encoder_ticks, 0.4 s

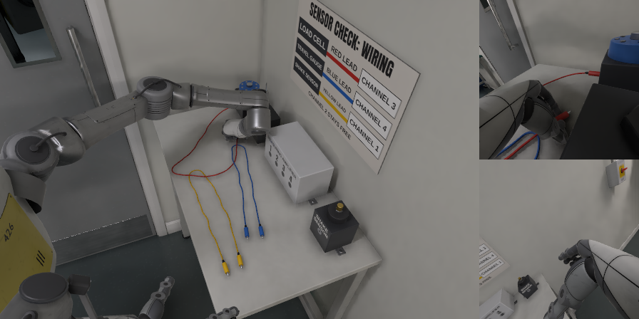R joints -39 147 69 144 -130 58 3, 470 -80 328, 45 74 -50, 84 -55 -5, 104, tips 9 -10 133, 25 112 135, 7 113 135, -11 113 131. L joints 54 67 -61 52 -127 102 -20, 573 684 3, 16 39 -91, 92 -40 -1, 2, tips 17 -37 122, 19 -64 124, 7 -47 80, -11 -43 71. Torso joints 704. Camera 525 -321 894, 4 70 -71, 100 -6 0
1600,3716,2833,3683,568,2710,2079,104,9,-10,133,25,112,135,7,113,135,-11,113,131,2664,2806,1355,2641,599,3208,1824,2,17,-37,122,19,-64,124,7,-47,80,-11,-43,71,704

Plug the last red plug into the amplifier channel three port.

1601,3715,2833,3684,569,2710,2079,104,9,-10,133,25,112,135,7,113,135,-11,113,131,2663,2806,1355,2642,599,3207,1824,0,19,-55,115,22,-47,114,7,-47,75,-11,-43,68,704
